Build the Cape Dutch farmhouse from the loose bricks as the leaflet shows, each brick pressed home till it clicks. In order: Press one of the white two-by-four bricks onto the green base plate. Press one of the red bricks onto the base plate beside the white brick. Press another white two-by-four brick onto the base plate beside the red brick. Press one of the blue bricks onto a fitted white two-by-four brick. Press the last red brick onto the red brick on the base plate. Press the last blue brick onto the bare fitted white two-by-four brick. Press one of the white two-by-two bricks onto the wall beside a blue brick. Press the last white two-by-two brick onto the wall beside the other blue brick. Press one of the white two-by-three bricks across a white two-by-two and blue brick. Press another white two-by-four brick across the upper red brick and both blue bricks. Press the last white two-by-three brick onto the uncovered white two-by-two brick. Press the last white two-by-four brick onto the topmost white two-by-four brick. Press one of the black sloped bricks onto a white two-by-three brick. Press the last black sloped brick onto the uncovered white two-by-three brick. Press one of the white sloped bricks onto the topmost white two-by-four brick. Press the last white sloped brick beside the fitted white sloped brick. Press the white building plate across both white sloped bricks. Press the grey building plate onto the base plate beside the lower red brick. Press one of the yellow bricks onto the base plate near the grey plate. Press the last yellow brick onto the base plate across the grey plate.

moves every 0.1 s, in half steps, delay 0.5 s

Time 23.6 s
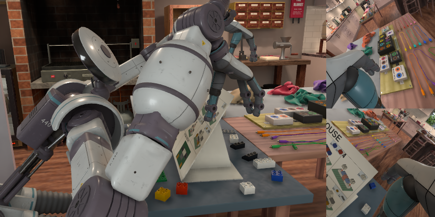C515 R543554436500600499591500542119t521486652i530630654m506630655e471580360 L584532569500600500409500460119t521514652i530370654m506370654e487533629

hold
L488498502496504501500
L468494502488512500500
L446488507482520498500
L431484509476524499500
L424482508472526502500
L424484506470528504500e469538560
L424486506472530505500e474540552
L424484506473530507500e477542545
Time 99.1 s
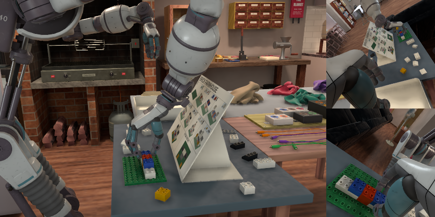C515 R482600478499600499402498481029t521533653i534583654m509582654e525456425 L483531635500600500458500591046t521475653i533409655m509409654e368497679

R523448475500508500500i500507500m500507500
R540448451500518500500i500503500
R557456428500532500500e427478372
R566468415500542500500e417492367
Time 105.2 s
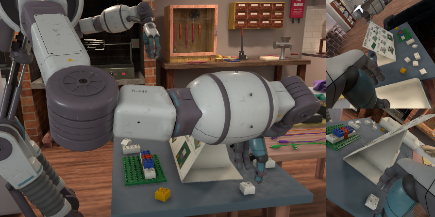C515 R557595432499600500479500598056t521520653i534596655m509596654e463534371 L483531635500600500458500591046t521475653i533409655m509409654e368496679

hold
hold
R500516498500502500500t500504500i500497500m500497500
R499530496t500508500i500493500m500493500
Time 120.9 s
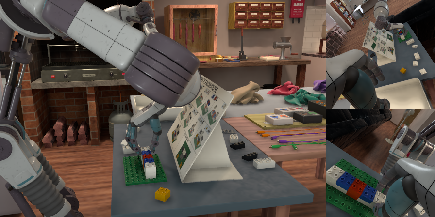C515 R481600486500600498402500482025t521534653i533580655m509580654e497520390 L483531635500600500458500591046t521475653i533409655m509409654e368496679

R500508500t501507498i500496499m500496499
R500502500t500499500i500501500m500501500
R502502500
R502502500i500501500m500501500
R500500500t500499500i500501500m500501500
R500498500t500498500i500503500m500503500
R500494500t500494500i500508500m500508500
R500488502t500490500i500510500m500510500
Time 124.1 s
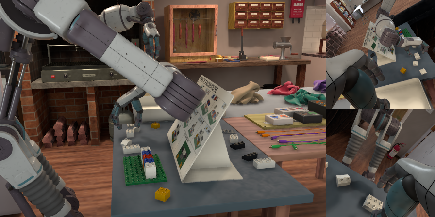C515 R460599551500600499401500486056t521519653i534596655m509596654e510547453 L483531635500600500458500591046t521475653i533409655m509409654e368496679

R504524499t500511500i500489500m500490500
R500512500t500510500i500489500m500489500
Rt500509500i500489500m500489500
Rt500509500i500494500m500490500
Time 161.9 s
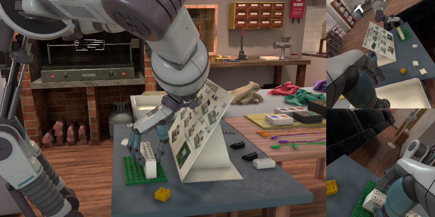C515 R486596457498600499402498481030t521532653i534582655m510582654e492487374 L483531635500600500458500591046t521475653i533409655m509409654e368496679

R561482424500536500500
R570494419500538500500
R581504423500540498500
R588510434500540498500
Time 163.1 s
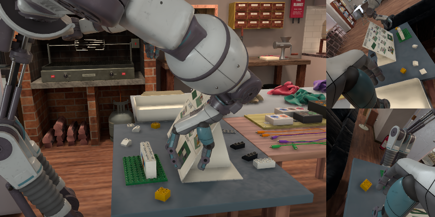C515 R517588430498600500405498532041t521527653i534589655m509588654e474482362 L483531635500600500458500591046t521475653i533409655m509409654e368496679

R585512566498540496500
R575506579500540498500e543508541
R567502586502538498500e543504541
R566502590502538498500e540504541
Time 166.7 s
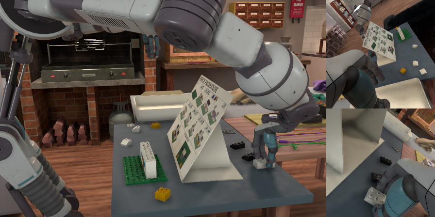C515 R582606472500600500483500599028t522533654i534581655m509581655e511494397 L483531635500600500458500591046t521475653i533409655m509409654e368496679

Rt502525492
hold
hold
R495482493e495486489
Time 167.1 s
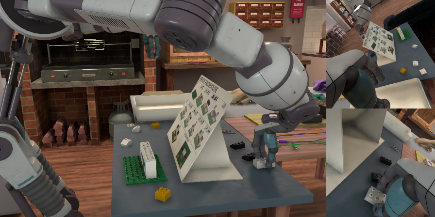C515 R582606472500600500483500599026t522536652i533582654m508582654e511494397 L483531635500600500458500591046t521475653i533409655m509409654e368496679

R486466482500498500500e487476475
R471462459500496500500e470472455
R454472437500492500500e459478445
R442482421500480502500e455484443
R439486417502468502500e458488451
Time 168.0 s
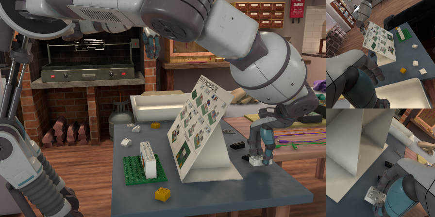C515 R576600464501600499480501598026t522536652i533582654m509581654e505489388 L483531635500600500458500591046t521475653i533409655m509409654e368496679

R428484424498460502500
R419478436498460502500
R411472453498460502500
R408464471498460502500
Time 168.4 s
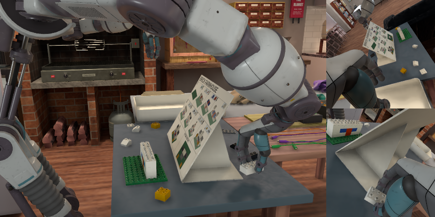C515 R561598444500600501453500588026t522536652i533582654m509581654e496486378 L484531635500600500458500591046t521475653i533409655m509409654e368496679

R404460494498460502500
R403458510498460502500
R405464530498460502500
R409470546500460502500
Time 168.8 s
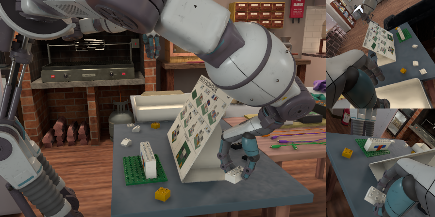C515 R545594430501600500431500572026t522536652i533582654m509581654e486484369 L484531635500600500458500591046t521475653i533409655m509409654e368496679

R415482561501462504500
R420488571499462504500
R427494580498460502500e543502525
R430496583500460502500e555502535
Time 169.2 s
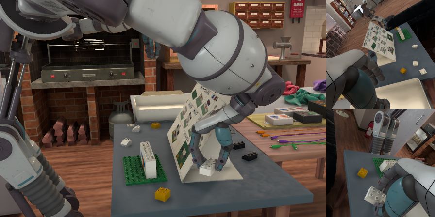C515 R528587428501600500415501553026t522536652i533582654m509581654e475482362 L483531635500600500458500591046t521475653i533409655m509409654e368496679

R432496585500462502500
R430498581500462502500
R433500577500464502500
R439504572500468502500
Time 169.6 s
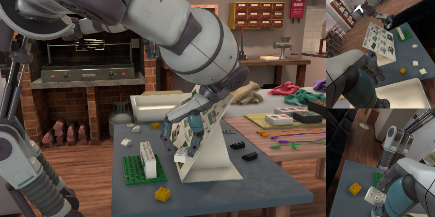C515 R508582442500600499403500524026t522536652i533582654m509581654e474481361 L483531635500600500458500591046t521475653i533409655m509409654e368496679

R449512561500476502500e562512557
R462520547502484502500e548510548
R477526527502492502500
R487526512
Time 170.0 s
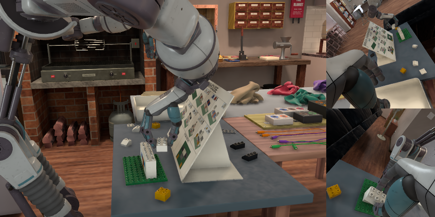C515 R496582457500600499400500499026t522536652i533582654m509581654e486483369 L483531635500600500458500591046t521475653i533409655m509409654e368496679

R496518502
hold
R500500500
hold
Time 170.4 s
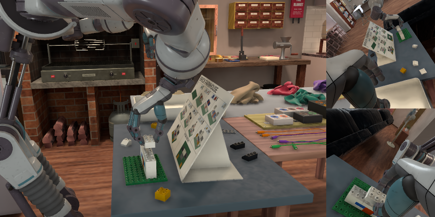C515 R484585470500600499402500480026t522536652i533582654m509581654e498485381 L484531635500600500458500591046t521475653i533409655m509409654e368496679

hold
Rt501526491i499486496
hold
hold
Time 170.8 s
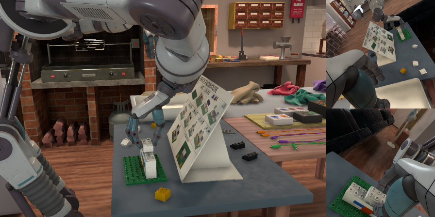C515 R483588471499600499402499480026t522536652i533582654m509581654e501487383 L483531635500600500458500591046t521475653i533409655m509409654e368496679

R500502500
R502506500
R502510500
R500510500
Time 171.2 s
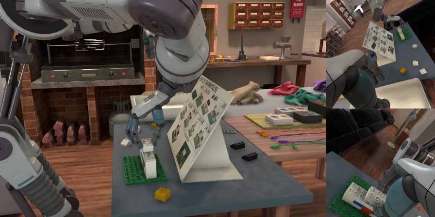C515 R483588471499600499402499480025t522536652i534582654m509581654e500487383 L483531635500600500458500591046t521475653i533409655m509409654e368496679

R500512500
R500516500
R500526500
R500538498t503526492m499487495
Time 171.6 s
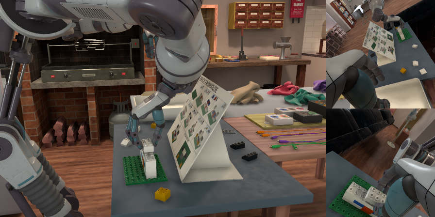C515 R484589471499600499402499480025t521536652i534581654m509582654e500487383 L483531635500600500458500591046t521475653i533409655m509409654e368496679

R502538498
hold
hold
hold
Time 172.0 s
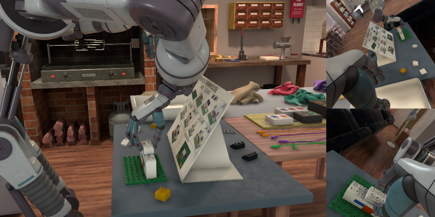C515 R483590471499600499402499480025t521536652i534581654m509581654e501488383 L483531635500600500458500591046t521475653i533409655m509409654e368496679

R502514500
R500496500
R500494500
hold
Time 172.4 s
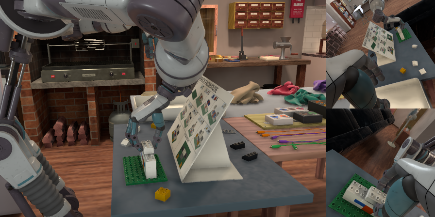C515 R483591471500600499402500480025t521535652i534580653m509580652e501488383 L483531635500600500458500591046t521475653i533409655m509409654e368496679

hold
hold
hold
hold
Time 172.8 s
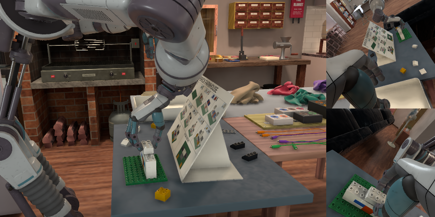C515 R483590471499600499402499480026t521535652i534581654m509581653e501488383 L483531635500600500458500591046t521475653i533409655m509409654e368496679

R502500500502502502500
R502500500502504504500
hold
R500504500
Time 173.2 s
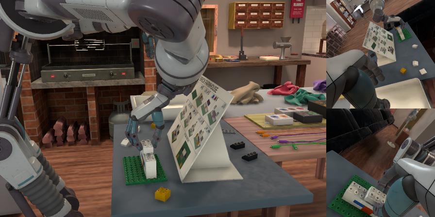C515 R483590471499600499402499480026t521535653i534581654m509581653e500488383 L483531635500600500458500591046t521475653i533409655m509409654e368496679

R500510500
R500516500e505502505
R500526498e507502507
R500536498
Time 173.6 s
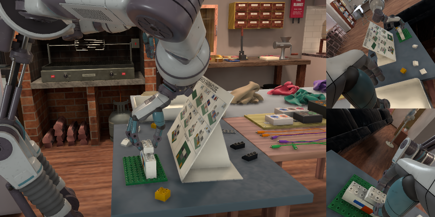C515 R483589471498600500402498481026t521535653i534581654m509581653e500488382 L483531635500600500458500591046t521475653i533409655m509409654e368496679

R500532498
hold
hold
hold
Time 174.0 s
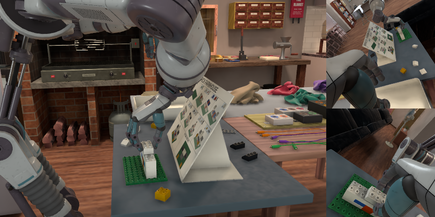C515 R483591471498600500402498482025t521535652i534581654m509581653e500488383 L483531635500600500458500591046t521475653i533409655m509409654e368496679

R500516498t502520495i499491498m499491498
R500504500t501507498i499497499m500497499
R500502500t500499500i500501500m500500499
Rm500500499
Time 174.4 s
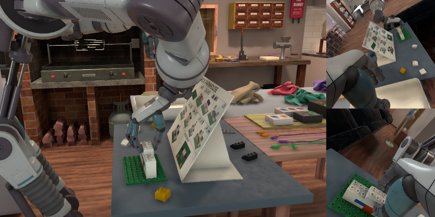C515 R483592471498600500402498481025t521535652i534580653m509580652e501488383 L483531635500600500458500591046t521475653i533409655m509409654e368496679

Rm500501500
R500500500t500499500i500501500
R500494500t500498500i500503500m500503500
R500488500t500493500i500508500m500508501
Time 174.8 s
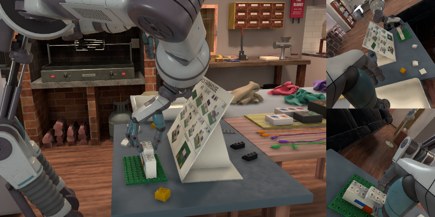C515 R483591471498600500402498481027t521534652i534581654m509581653e500488383 L483531635500600500458500591046t521475653i533409655m509409654e368496679

R500472500t500489500i500511500m500512501
R500460500t500488501i500513501m500513502
R500454500
R498456500
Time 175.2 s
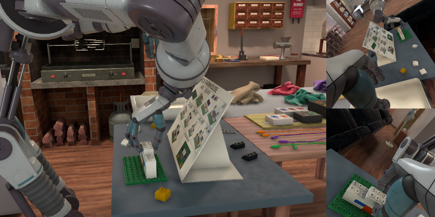C515 R483591471498600500402498481030t521532653i534583654m509582653e500488383 L483531635500600500458500591046t521475653i533409655m509409654e368496679

R500472500
hold
hold
hold
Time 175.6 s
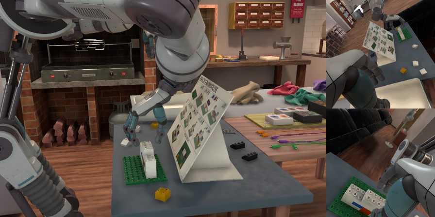C515 R483586471498600500402498481051t521522653i534593654m509594654e499487381 L484531635500600500458500591046t521475653i533409655m509409654e368496679

hold
Rt500496500i498505501m499495498
Rt500487501i495515502m498475485
Rt501479501i494523501m498460461
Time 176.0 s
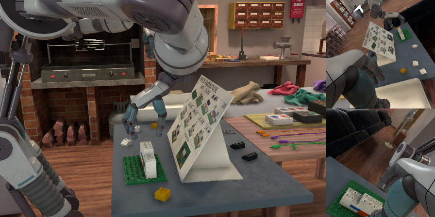C515 R483580471498600500402498481060t521518654i534598655m509598655e497485380 L483531635500600500458500591046t521475653i533409655m509409654e368496679

R500500500t501477499i493524497m500465449
Rt500480497i492516496m501481460
Rm501496477
Rm501499490
Rm500500494
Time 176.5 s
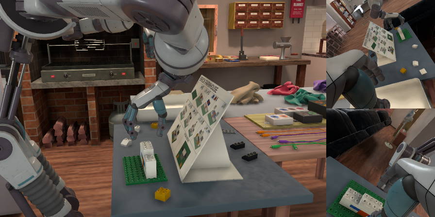C515 R483580471498600500402498481063t521514654i532604656m508590651e498485380 L483531635500600500458500591046t521475653i533409655m509409654e368496679

hold
Re504488501
Re509480507
Re509478505
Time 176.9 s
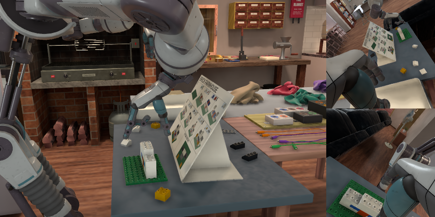C515 R483580471498600500402498481082t521488652i523627654m508554599e498485380 L483531635500600500458500591046t521475653i533409655m509409654e368496679

Re511476511
Re511474509
Re511474511
Re511472511
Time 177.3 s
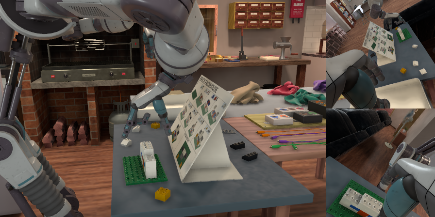C515 R483580471498600500402498481085t521486652i522629653m508554593e498484380 L483531635500600500458500591046t521475653i533409655m509409654e368496679

Re512472513
hold
Re505490505
hold
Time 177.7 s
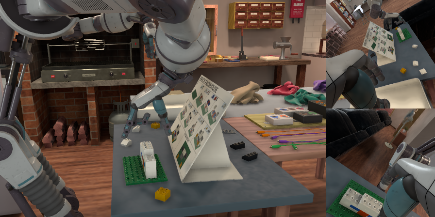C515 R483580471498600500402498481085t521486652i522629653m508554593e500479382 L483531635500600500458500591046t521475653i533409655m509409654e368496679

hold
hold
hold
R512494486t500506502i500499501e484508482
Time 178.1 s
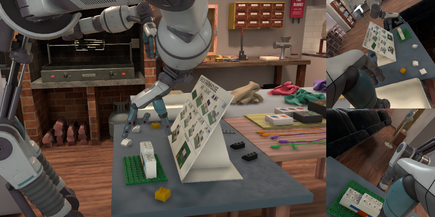C515 R483580471498600500402498481085t521486652i522629653m508554593e502475384 L483531635500600500458500591046t521475653i533409655m509409654e368496679

R526490470500502500500t501510501i500495501e465518462
R542494450500508500500t500512501i499493501e445530445
R556500432500514500500t500512500i500491501e436522440
R566502419500520498500t500511500i500490501e432508442
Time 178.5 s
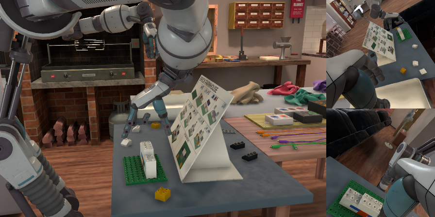C515 R483580471498600500402498481085t521486652i522629653m508554593e502474384 L483531635500600500458500591046t521475653i533409655m509409654e368496679

R572502416500524498500t500511500i500489500
R572504416498526498500t500510499i500489500
R574506416498528498500t500510494i500489499
R579506420498528498500t501511486i500490493
